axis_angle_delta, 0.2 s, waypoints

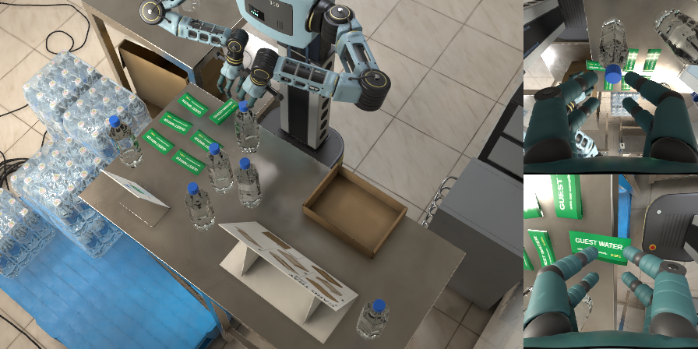R 251 -93 78, 30 -3 -95, -95 2 -30, 28, tips 18 -22 131, 19 22 131, -19 22 131, -19 -24 131. L 365 119 336, -1 -30 -95, 100 -1 -1, 30, tips 19 23 131, 19 -23 131, -19 -23 131, -19 23 132. Base. Camera 1160 855 1840, -35 -32 -88, -60 80 -5

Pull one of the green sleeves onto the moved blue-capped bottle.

right position: -3.1 1.3 -3.5; rotation: 0.00 -1.00 -0.07 33.7; gripper: 1.9; thumb: 0.0 0.3 0.0; index: 0.0 -0.6 -0.1; middle: 0.0 -0.5 -0.1; ring: 0.0 0.5 -0.1
left position: 0.0 0.1 0.0; gripper: 3.0; thumb: 0.0 0.1 0.0; index: 0.0 0.1 0.0; middle: 0.0 0.1 0.0; ring: 0.0 -0.1 -0.1
base: 0.0 0.0 0.0
